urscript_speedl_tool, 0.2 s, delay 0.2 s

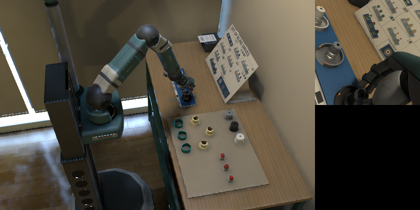R 156 1364 1411, 0 100 0, 77 0 64, 18, tips 14 29 124, 24 61 126, 6 63 125. Base. Camera 1434, -1 72 69, 100 1 0

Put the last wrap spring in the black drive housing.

speedl(in_tool([-0.001, 0.001, 0.040, 0.00, 0.00, 0.00]), a=5)
rq_move(247)
set_thumb([0.000, 0.000, 0.000])
set_index([0.000, 0.000, 0.000])
set_middle([0.000, 0.000, 0.000])
set_base([0.000, 0.000, 0.00])
